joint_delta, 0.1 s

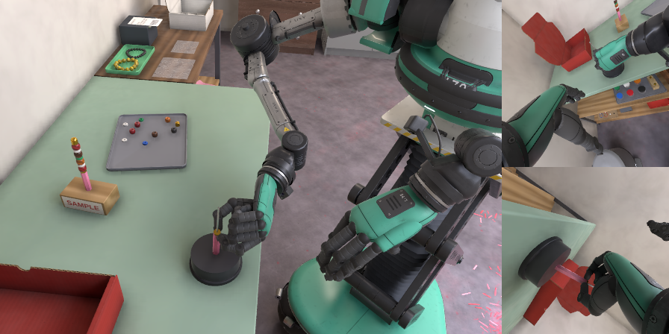R joints 54 55 -82 117 -24 -51 2, 555 -154 100, 89 -42 -18, 39 90 -18, 0, tips 18 36 106, 19 57 108, 6 45 63, -10 43 56, -22 42 51. L joints 59 46 -60 127 46 -77 41, 437 52 147, 1 -1 -100, -86 51 -1, 96, tips 15 12 123, 21 -106 124, 4 -106 125, -13 -107 122, -28 -104 102. Torso joints 262. Camera 829 191 617, -55 -54 -64, -72 69 5

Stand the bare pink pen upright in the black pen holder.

R465516519498427525585499t500505497i501494496m500500500r500500500l500500500
